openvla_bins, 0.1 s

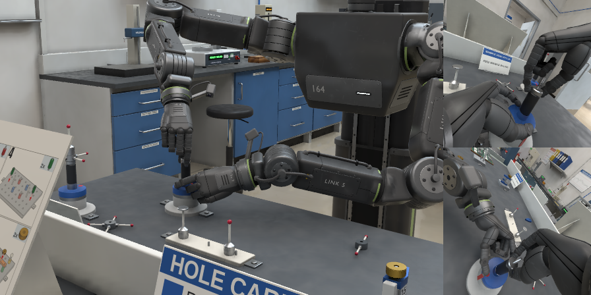R -77 25 1177, 0 97 24, 11 23 -97, 4, tips 7 27 105, 16 50 105, 6 38 60, -8 34 54, -18 34 48. L -69 79 1189, -65 24 72, 71 -14 69, 23, tips 18 -16 105, 17 -64 105, 5 -38 53, -8 -36 48, -18 -35 43. Base. Camera 416, 1 -97 -24

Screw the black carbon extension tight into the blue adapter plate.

128 128 128 128 128 128 0 128 128 128 128 128 128 128 128 128 128 128 128 128 128 128 128 128 128 128 128 128 23 128 128 128 128 128 128 128 128 128 128 128 128 128 128 128 128 128 128
